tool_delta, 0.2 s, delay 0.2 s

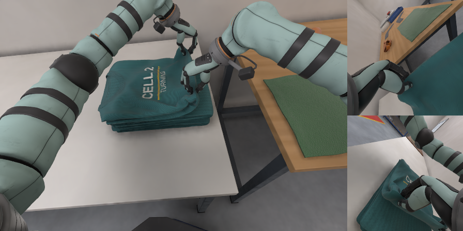R 32 345 331, -7 100 1, -99 -7 12, 3, tips 11 29 104, 18 44 105, 5 46 105. L 19 345 512, -7 100 -1, -97 -7 -22, 2, tips 15 -34 103, 21 -48 105, 3 -49 105. Base. Head 18 42. Camera 1268, -6 81 58, 100 7 0

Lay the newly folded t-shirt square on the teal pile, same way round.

R498488505494500500497t505528487i499482491m499490495 L502487505495500500499t502475487i496517492m501509495
